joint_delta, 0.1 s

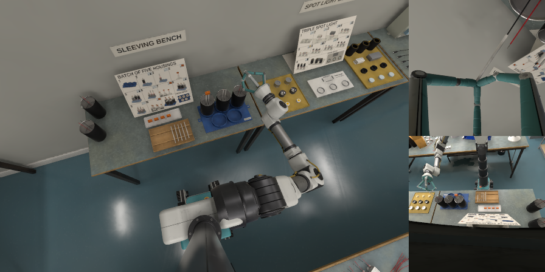R joints -3 51 -7 97 -10 11 -31, 676 -402 319, 94 33 4, -33 94 0, 0, tips 0 -7 166, 5 4 167, -5 4 168. Torso joints 439. Base. Camera 33 -25 1158, 35 -8 -93, -24 -97 -1

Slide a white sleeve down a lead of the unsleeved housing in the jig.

R499460497459491536469499t500503499i496497498m504497497 B500500500
